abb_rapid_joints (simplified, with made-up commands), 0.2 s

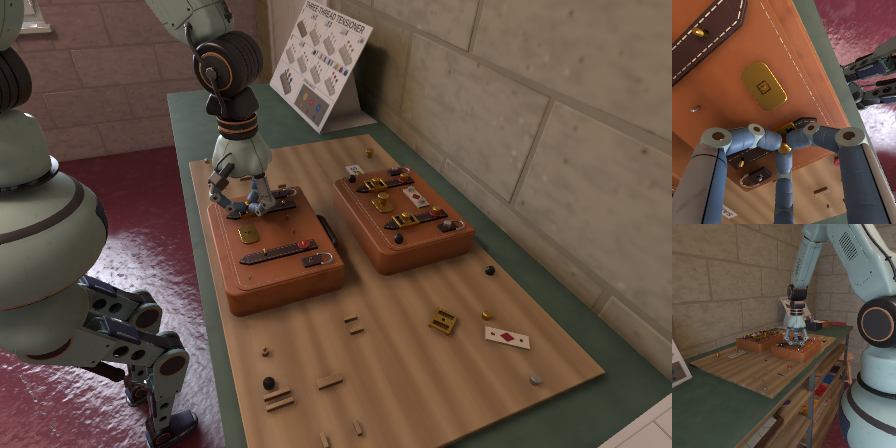R joints 50 23 117 10 36 -157, 260 -332 77, 0 0 -100, -15 99 0, 8, tips 0 -12 131, 11 5 131, -11 6 131. Torso joints 279. Base. Camera 2 -853 503, 52 58 -63, 76 -65 3
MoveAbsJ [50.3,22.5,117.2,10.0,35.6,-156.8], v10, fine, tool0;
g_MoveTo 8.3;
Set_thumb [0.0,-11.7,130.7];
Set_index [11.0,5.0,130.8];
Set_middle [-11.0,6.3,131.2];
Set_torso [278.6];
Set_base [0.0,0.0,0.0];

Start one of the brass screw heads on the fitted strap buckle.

MoveAbsJ [50.2,22.7,117.0,9.9,35.7,-129.0], v10, fine, tool0;
g_MoveTo 0.0;
Set_thumb [0.0,-5.7,127.6];
Set_index [2.0,1.0,125.8];
Set_middle [-3.0,-0.7,125.2];
Set_base [0.0,-0.2,0.0];
